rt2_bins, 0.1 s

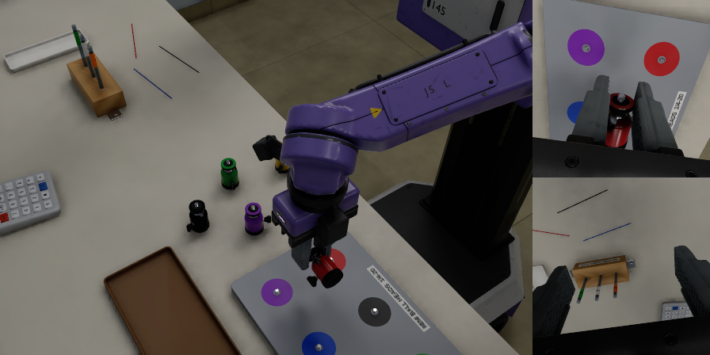R 553 -295 289, 0 0 -100, 0 100 0, 94. L 612 215 97, 0 -2 -100, -100 3 0, 24. Camera 889 561 741, -35 -57 -75, -84 54 -2

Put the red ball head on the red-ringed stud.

0 128 128 128 128 128 128 0 128 126 127 111 128 128 192
